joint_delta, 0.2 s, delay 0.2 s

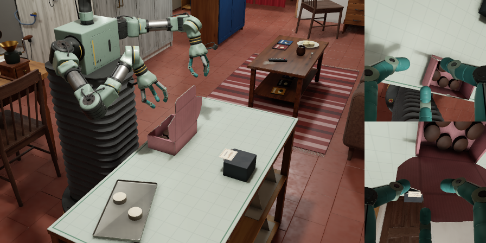R joints 67 32 -54 127 115 -139 61, 483 -111 272, 42 15 -90, 27 92 28, 50, tips 0 -33 147, 29 16 146, -29 17 147. L joints 87 49 -74 109 -134 106 -13, 542 223 291, 31 -12 -94, 73 -60 32, 50, tips 0 33 147, 29 -17 147, -29 -16 147. Torso joints 413. Base. Camera 1350 -1463 1097, -42 76 -50, 88 48 -1

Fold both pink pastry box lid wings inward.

R506454617272568490119501t500500501i500500500m500499499 L480416500319615482338501t500500500i500500500m500500500 B500500500
